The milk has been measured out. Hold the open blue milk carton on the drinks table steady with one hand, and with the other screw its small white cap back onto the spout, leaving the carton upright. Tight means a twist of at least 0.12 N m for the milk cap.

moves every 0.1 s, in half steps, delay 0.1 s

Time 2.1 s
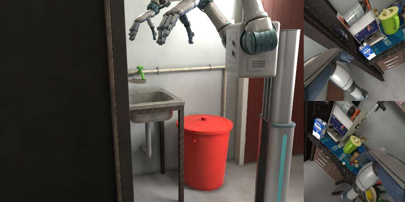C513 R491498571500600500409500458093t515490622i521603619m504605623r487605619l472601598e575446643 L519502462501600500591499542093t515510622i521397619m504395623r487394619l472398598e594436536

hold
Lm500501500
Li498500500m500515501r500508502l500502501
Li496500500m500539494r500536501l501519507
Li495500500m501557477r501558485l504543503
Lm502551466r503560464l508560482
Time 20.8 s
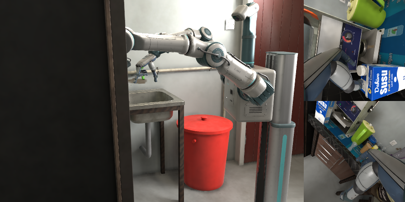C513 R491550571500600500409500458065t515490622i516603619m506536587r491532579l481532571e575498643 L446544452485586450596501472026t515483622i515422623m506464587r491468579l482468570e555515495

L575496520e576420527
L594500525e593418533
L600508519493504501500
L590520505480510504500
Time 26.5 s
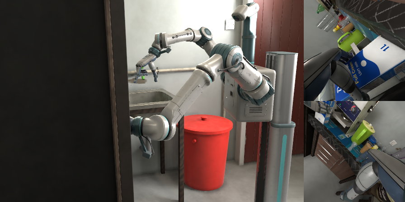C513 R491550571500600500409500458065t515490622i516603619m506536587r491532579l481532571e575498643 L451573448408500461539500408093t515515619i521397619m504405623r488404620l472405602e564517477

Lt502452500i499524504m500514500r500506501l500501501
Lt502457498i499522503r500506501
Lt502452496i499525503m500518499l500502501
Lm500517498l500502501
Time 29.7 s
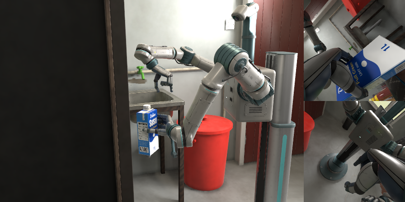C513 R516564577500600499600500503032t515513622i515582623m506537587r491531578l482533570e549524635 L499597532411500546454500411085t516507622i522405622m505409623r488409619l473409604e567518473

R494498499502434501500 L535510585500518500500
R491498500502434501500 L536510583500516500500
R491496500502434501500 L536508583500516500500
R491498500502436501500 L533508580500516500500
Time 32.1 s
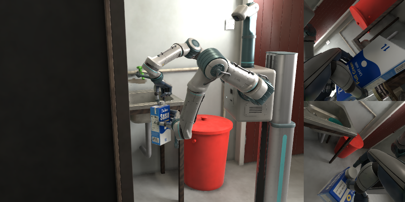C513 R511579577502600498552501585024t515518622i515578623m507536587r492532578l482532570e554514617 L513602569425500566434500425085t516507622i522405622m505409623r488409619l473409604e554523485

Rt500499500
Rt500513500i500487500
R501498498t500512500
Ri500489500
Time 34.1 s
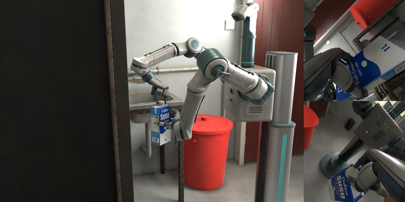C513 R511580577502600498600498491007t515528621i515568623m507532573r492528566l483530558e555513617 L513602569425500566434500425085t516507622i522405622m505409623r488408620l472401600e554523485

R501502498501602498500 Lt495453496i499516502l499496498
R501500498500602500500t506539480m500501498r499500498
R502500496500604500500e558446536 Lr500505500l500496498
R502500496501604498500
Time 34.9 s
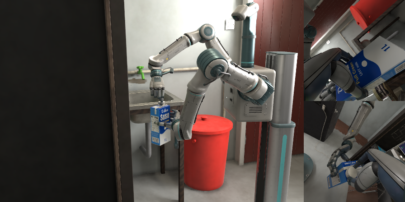C513 R511580577503600498484498401008t515527621i515567623m507533570r492528564l483531556e580492627 L513602569425500566434501425085t516507622i522405622m504409623r488409620l472398598e554523485

R502500496503598499500
R501502498503586499500e560478467
R501502498503560499500e529492514
R501502498502542501500e508500539 Lt494452495i499516502r500506501l500501500
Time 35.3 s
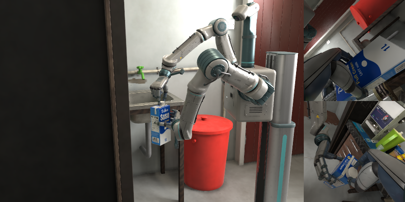C513 R511580577503600498433500426008t514527621i515567623m507533570r492528564l483531556e592487621 L514602569425500566434501425085t516507622i522405622m505409623r488409620l472398598e554523485

R499502497502536501500e503502537
R500500496502534501500e501502525
R501500494503534499500e499502515 Lr501505500l500499499
R502500496501536498500t508539480e498500508
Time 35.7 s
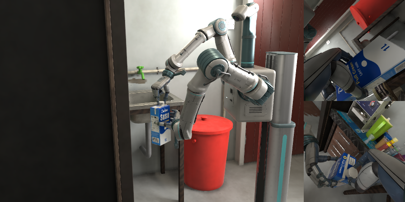C513 R510580577503600498413501451008t513527621i515567623m507533570r492528564l483531556e593487629 L513602569425500566434500425085t516507622i522405622m505409623r488409620l472399598e554523485

R501500498500536500500e499500502 Lt493453496
R499500497502536501500e498500495
R499500497504538500500e497500488
R499500497504538500500e498498481
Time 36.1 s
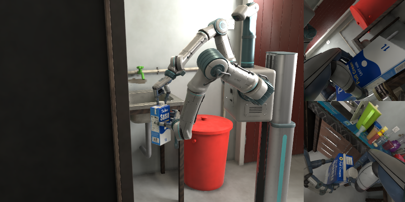C513 R511580577503600497403502476008t513527621i515567623m507533570r492528564l483531556e594487629 L513602569425500566434501425085t516507622i522405621m504409623r488409620l472398597e554523485

R499500497502544501500e500498471
R499500497503566499500e501498447
R498500499504588497500e498500420
R499500497505600498500t509539480e484508417
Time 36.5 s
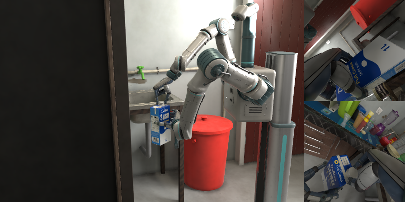C513 R510580577503600497403503524008t513527621i515567623m507533570r492528564l483531556e594486618 L513602569425500566434501425085t516507622i522405621m504409623r488409620l472398597e554523485

R500500496505598498500e463518438
R501500498504578497500e455520465
R500500500503558499500e458518480 L499498502499500502500
R501498498503532499500t514539480
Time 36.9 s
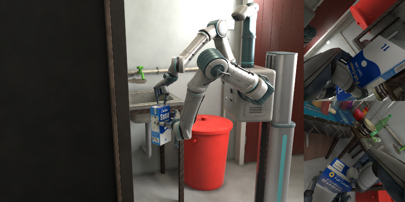C513 R510580577502600497430504571007t510528621i516567623m507533570r492528564l483531556e588489611 L513602569425500566434500425085t516506622i522405621m505409623r488408620l472398597e554523485

hold
Rt516539479i508455479 Lt493453495m500515499r500507501
hold
R500500500501502498500
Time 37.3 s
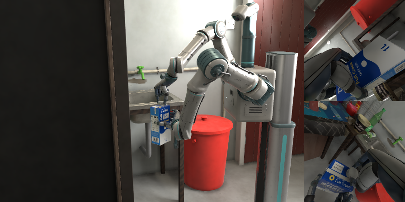C513 R511580577502600498436503577007t509528621i516567623m507533570r492528564l483531556e586490609 L513602569425500567433500425085t515507622i522405621m505409623r488409620l472398597e554523485

R501500498501512498500t517539479e487506500 Lr501505500
R501498498500522500500e479510499
R500498500500528500500
R500500500501528498500t519539478 Lr500507501
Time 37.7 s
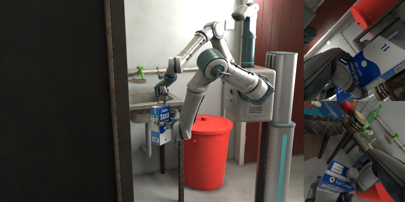C513 R511580577502600498443503582007t508528621i517567623m507533570r492528564l483531556e584491609 L513602569425500567433501425085t515506622i522405621m505409623r488408620l472398597e554523485

R499500497501518498500t518536482i507459483
Rt519535483i507460484
R501498498t519535482 Lt493454496r501505500
Rt520535483i507462485
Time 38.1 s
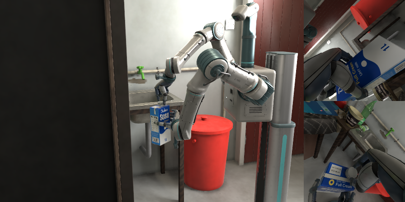C513 R510580577502600498452502587007t509528621i516567623m507533570r492528564l483531556e583492606 L513602569425500566434501425085t516507622i521405621m504409623r488409620l472398597e554523485

Rt514526490i504472491 Lt493453495
Rt506509498i501490498
Rt499499500i500501500r500500501
Rt500497499i500503500r500500501
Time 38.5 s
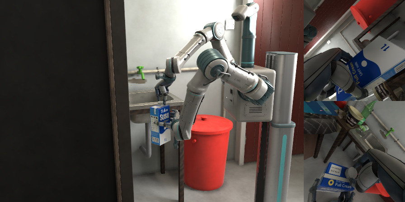C513 R511580577502600498452503587009t509526621i516567623m507533570r492528564l483531556e583492606 L513602569425500566434501425085t516507622i522405621m504409623r488409620l472398597e554523485

Rt501496499i500505500r500500499
Rt504489500i500510500m500500506r500501504l500500506 Lr500507501
Rt505492501i500511500m500501506r500501506l500500505
Rt504496501i499504500m500502508l500501509
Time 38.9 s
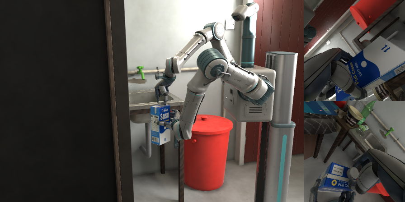C513 R511580577502600498452503588020t511519621i516576623m507533573r492529567l482531559e583492606 L513602569425500566434500425085t513506622i522405622m505409624r488408620l472398597e554523485

Rt503501501i499499500m499503509r500501503l500501504
Rm499502508r500501503 Lt497454496i499515502r500507501
Ri500498500m500501503r500501503l500501502
Rm500501503r499501503l500501503
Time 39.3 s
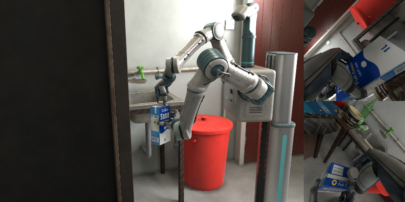C513 R511580577502600498452503588024t514518622i515578623m506535583r492530573l482532564e583492606 L513602569425500566434500425085t513506622i522405621m505409624r488408620l472398597e554523485

Rr499501505l500501505 Lt498454496r500506501
Rr500501503l500501502
R500496500m500500502l500500502
R500474500l500500501
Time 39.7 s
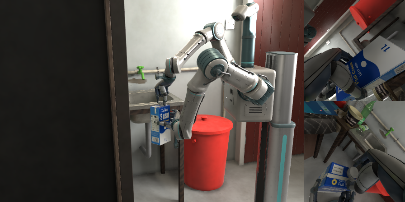C513 R511580577502600498452503588023t514518622i515577623m506536585r491531577l482533568e583492606 L513602569425500566434500425085t514506622i522405621m505408624r488407621l472398597e554523485

R502450505500496500500l500500502e514488522 Lt499454496i499516502r500505501
R506442520500482500500e516482559
R509446537500466500500e512484601 L501496498
R511464552498454499500e501496633 L494492484500496500500
